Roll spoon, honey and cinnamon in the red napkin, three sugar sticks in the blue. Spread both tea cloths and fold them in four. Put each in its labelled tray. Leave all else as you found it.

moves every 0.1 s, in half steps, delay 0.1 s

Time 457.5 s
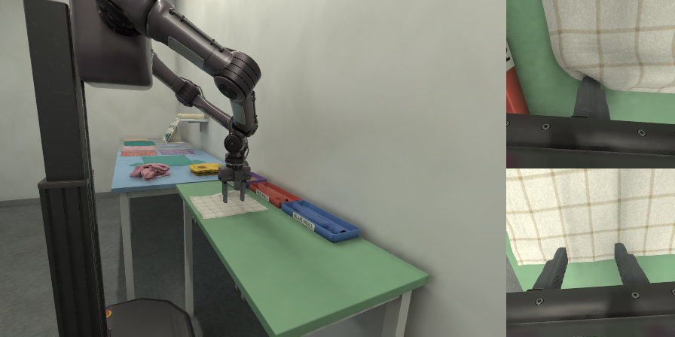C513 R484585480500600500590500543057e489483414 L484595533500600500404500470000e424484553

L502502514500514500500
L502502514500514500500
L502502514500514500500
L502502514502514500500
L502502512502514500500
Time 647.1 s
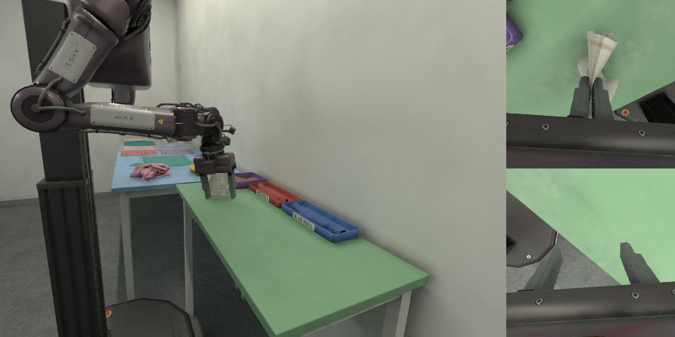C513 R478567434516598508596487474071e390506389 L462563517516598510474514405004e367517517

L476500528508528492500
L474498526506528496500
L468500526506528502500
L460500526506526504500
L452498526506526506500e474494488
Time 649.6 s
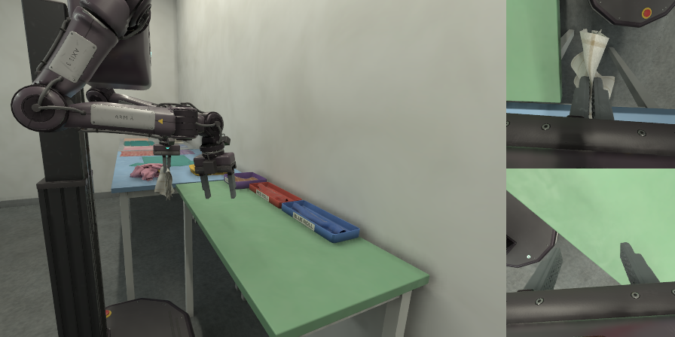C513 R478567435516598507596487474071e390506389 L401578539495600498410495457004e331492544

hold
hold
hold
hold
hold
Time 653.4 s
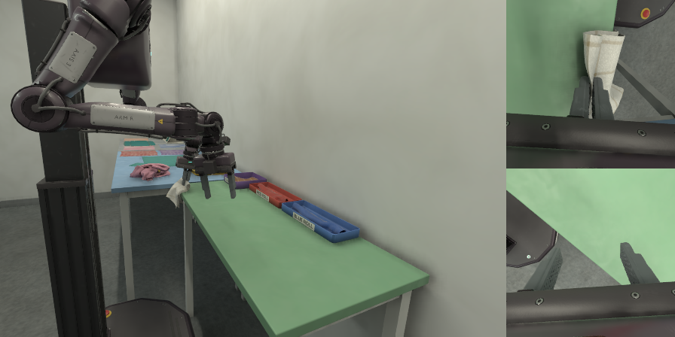C513 R478567435516598507596487474071e390506389 L422591548482598491411480458004e363502555

L524498510500500502500e538490522
L526498510500500502500e538490520
L526498510e536490518
L526498512498500502500e536490518
L524498510e536490516
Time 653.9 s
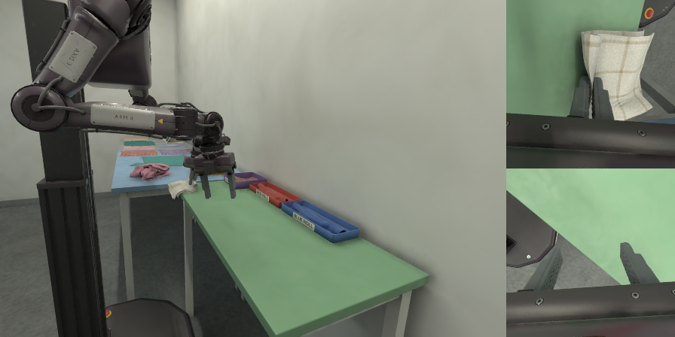C513 R478567435516598507596487474071e390506389 L429591551480598491412478458004e373500560

L524498510e532492510
L524498510e530494506
L524498508e530494506
L524498510e530494506
L524498510e530494504
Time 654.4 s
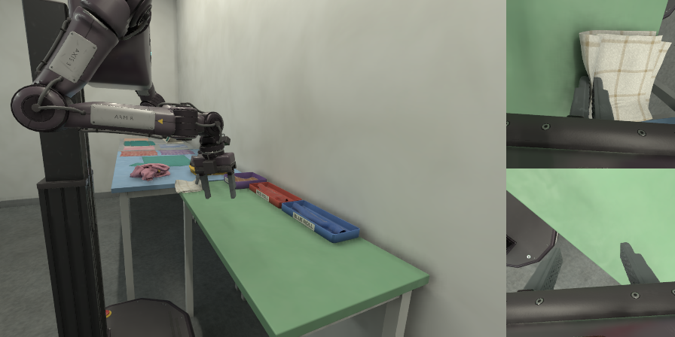C513 R478567434516598507596487474071e390506389 L436591555479597490412477458004e381498562

L524498508e530494502
L524498510e530494502
L522498510e530492504
L524498510e530492502
L524498510e530494500
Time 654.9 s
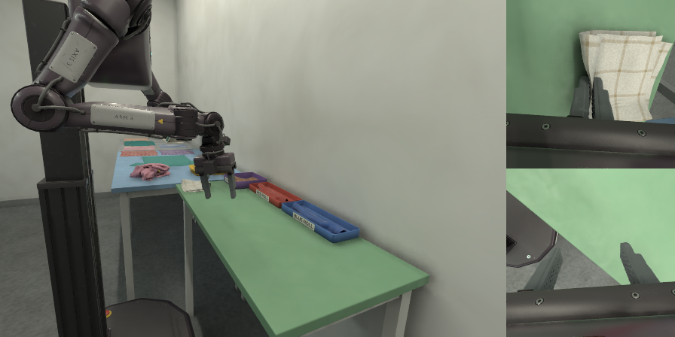C513 R478567435516598507596487474071e390506389 L443591558480597490412477458004e389495563

L522498508e530494498
L522498510e528496496
L524498510
L522498508
L512498506
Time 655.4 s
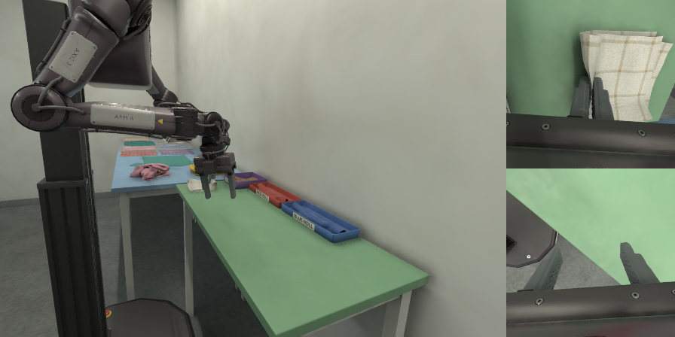C513 R478567434516598507596487474071e390506389 L449591561479597490412477458004e396494562

L502498500
hold
hold
hold
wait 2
L510494502502500496500
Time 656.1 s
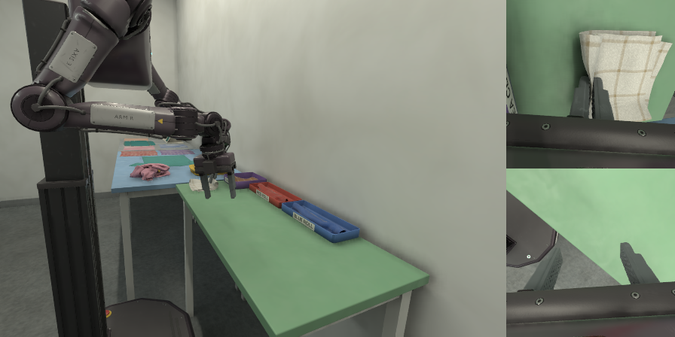C513 R478567434516598507596487474071e390506389 L450591561480597490412477458004e397494562

L520488506504500494500
L522484508504500492500
L522486506504500492500
L522486506504500492500
L522484508504500490500
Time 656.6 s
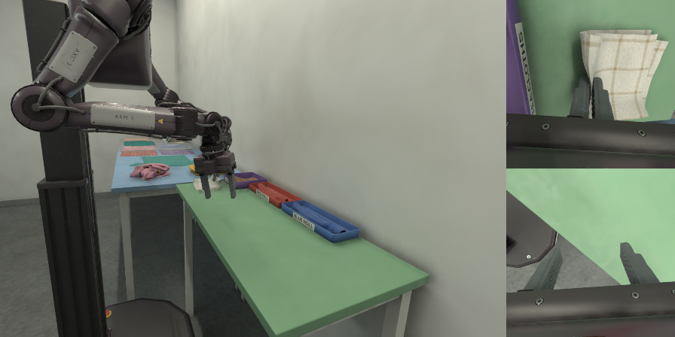C513 R478567435516598507596487474071e390506389 L455588563486599494411484458004e396493564

L522484508504500490500
L522486508504500492500
L522484508504500494500
L522482508502500496500
L524480508502500496500
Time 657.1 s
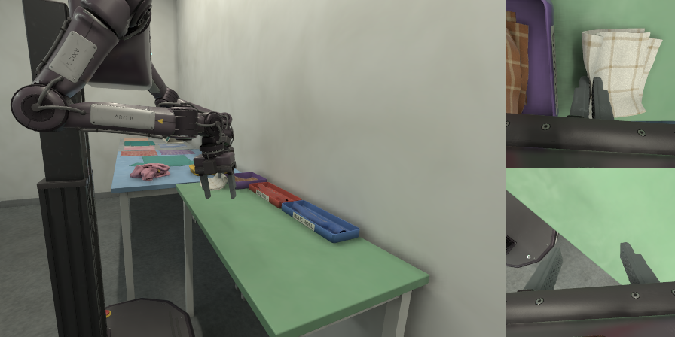C513 R478567435516598507596487474071e390506389 L462585566493600497410492457004e397492565

L524480508502500496500
L522484510502500496500
L524488510502500496500
L524492510502500496500
L524496510502500496500
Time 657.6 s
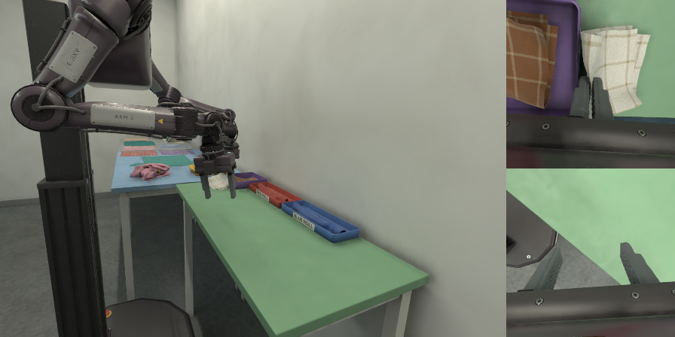C513 R478567435516598507596487474071e390506389 L469581569496600498410496457004e401490565

L528498510502500494500
L526500510504500494500
L526500512
L528498512502500496500
L528498512502500494500
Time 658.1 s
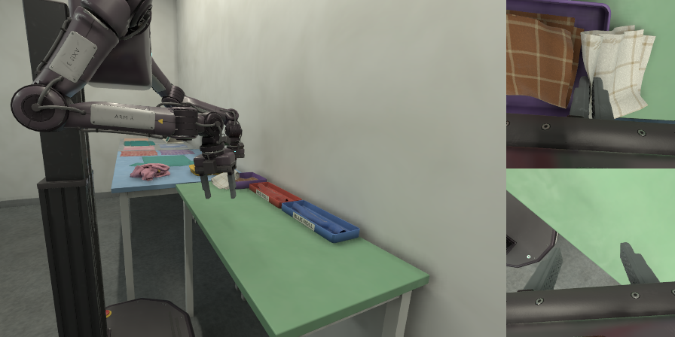C513 R478567434516598507596487474071e390506389 L476581573500600501410501457004e406489563

L526500510
L526500510502500496500
L526500510504500494500
L524500510504500494500
L522502510504500494500
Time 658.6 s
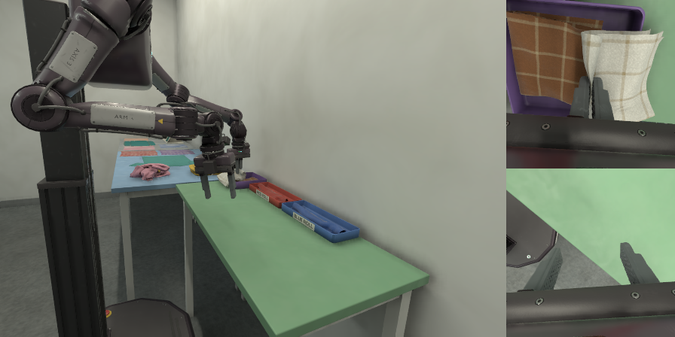C513 R478567434516598507596487474071e390506389 L484581576505600503410506457004e411488561

L524502512504500494500
L524502510502500494500
L524502508502500494500
L522502510504500494500
L524500510504500492500
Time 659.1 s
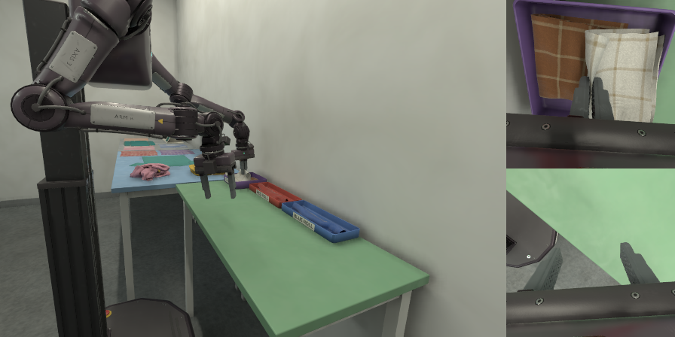C513 R478567434516598507596487474071e390506389 L491583580510599505410511457004e416486559

L522500510504500490500
L522502510504500490500
L520502508504500490500
L512498504504500494500
hold
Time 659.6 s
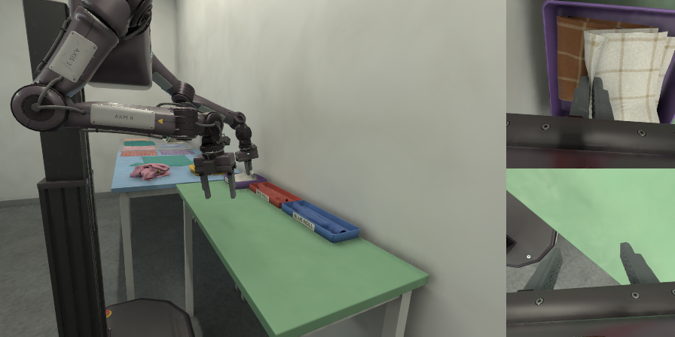C513 R478567434516598507596487474071e389506389 L497584583518598509411520458004e417486558

hold
hold
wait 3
L496498496
hold
hold
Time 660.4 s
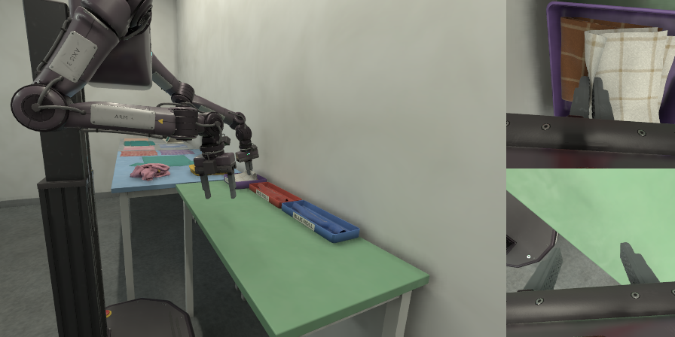C513 R478567434516598507596487474071e389506389 L497584583518598509412520458004e416487558

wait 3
L496500498
L494504498500500500509
hold
L496498496
hold
L498498498500500498511
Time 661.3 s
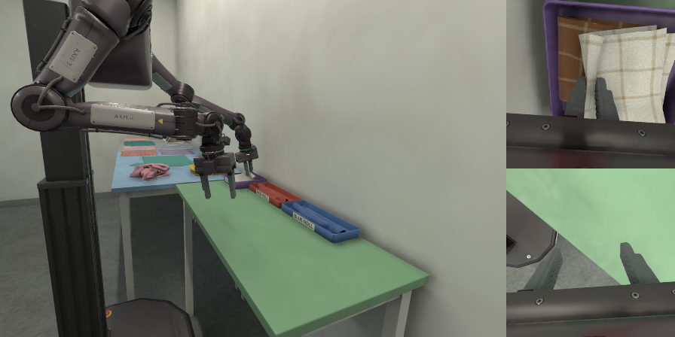C513 R478567434516598507596487474071e389506389 L497584582518598509411520458013e416487558

L498498498
L496498498500500500512
hold
hold
hold
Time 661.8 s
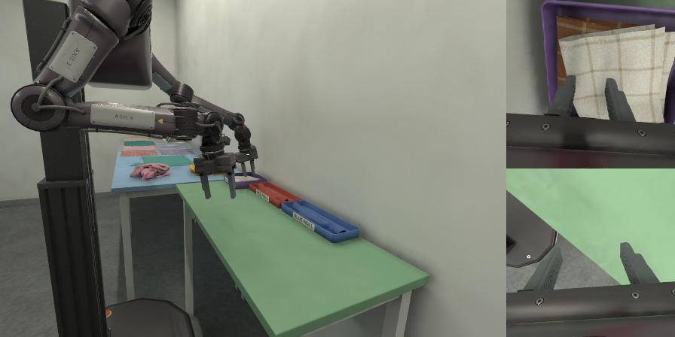C513 R478567434516598507596487474071e389506389 L496585582519598509412521458036e415487559

L498496498
L496494496
L496492498
L496488498
L496482496
L494478496
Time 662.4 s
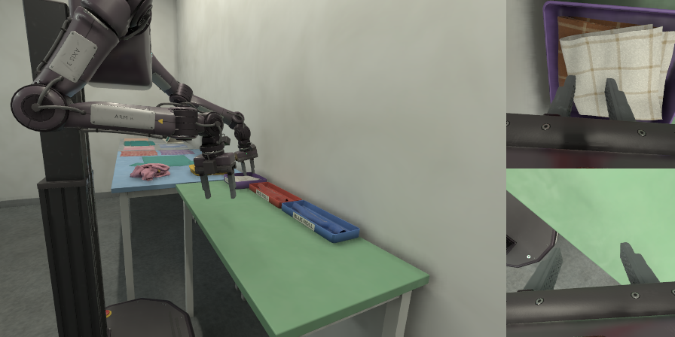C513 R478567434516598507596487474071e389506389 L496582582519598509412521458036e413487560

L494474498502500498500
L496470498
L496466496
L498460496
L496460498500500498500
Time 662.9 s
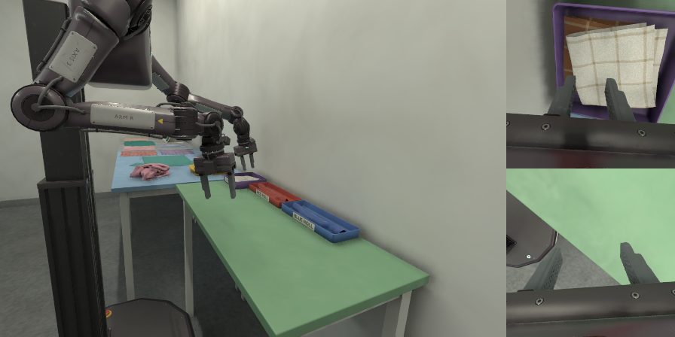C513 R478567434516598507596487474071e389506389 L495574582520598510412522458036e409486564

L496474498
hold
hold
hold
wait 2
L478486488500500500507
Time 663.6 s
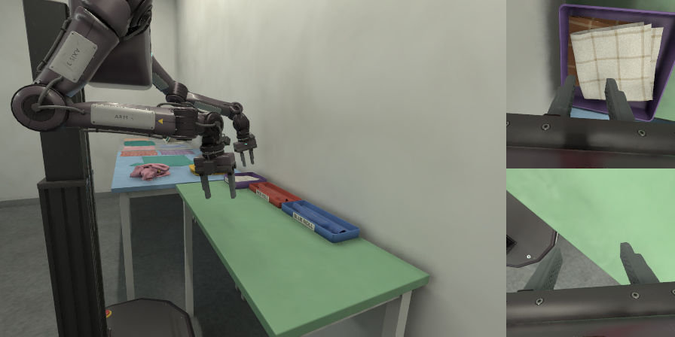C513 R478567435516598507596487474071e390506389 L495571582520597510412523458036e408486565

L458476476500498500513
L450476472500496498500
L450478468500496498519
L450482466
L450488464500498498505
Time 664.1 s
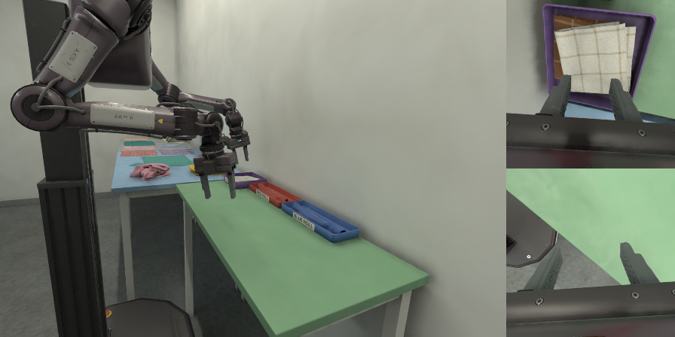C513 R478567434516598507596487474071e389506389 L484565575521597511413524456055e393487570

L450492462500496498500
L448494458500494498504
L448494454498492498500
L448494450498494498504
L448496448500494498500
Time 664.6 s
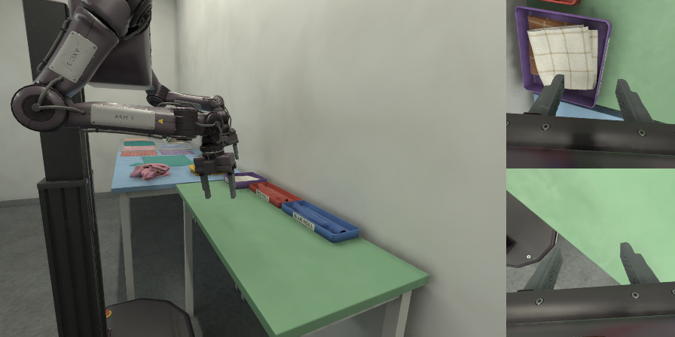C513 R478567435516598507596487474071e390506389 L470563564523597511416525452067e380487572

L448498446500494498503
L448498446498494496500
L448498446498494496500
L446498448500494498500
L448498450498494500500
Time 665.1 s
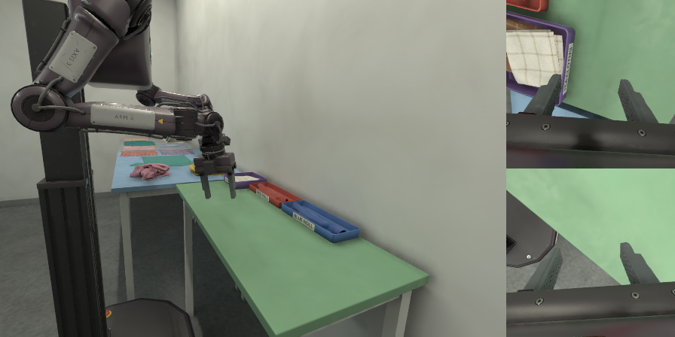C513 R478567435516598507596487474071e390506389 L456563549525596512420528447070e369486572

L448500450498494500500
L448500452498494500500
L448500450498494500500
L450500454
L470498470500498500500
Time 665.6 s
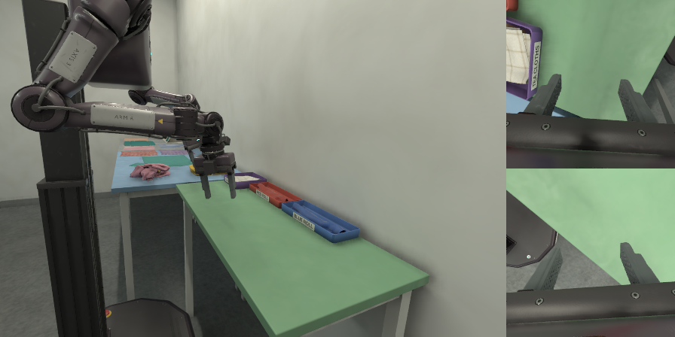C513 R478567435516598507596487474071e390506389 L441563536525596512423527442070e361484571

L490498488
hold
L500500500
hold
hold
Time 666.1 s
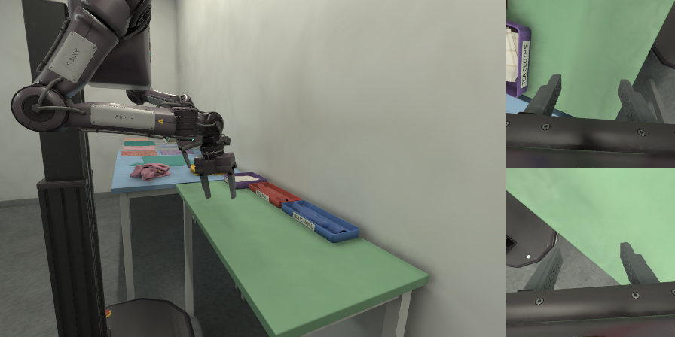C513 R478567435516598507596487474071e390506389 L439563533525596512424527441070e361484571

hold
hold
hold
hold
hold
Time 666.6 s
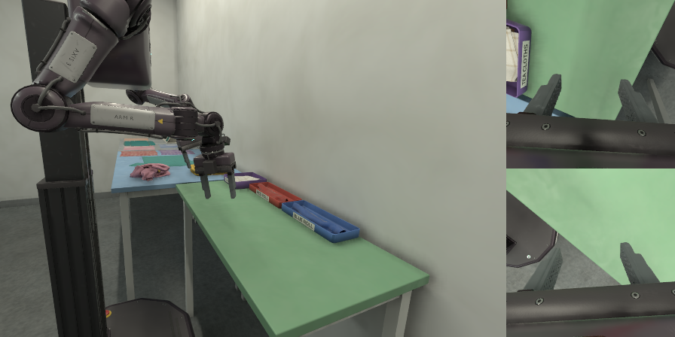C513 R478567435516598507596487474071e390506389 L439563533525596512424527441070e361484571

hold
hold
hold
hold
hold
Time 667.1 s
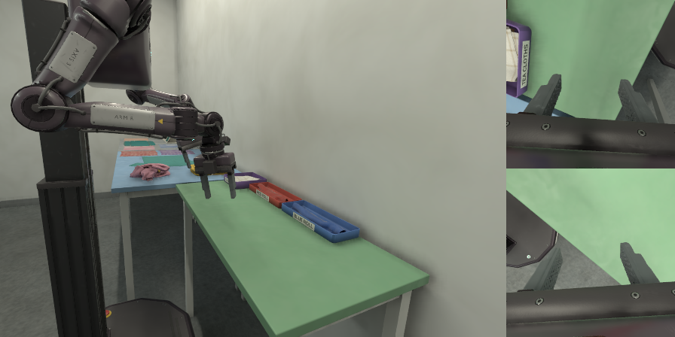C513 R478567435516598507596487474071e390506389 L439563533525596512424527441070e361484571

done
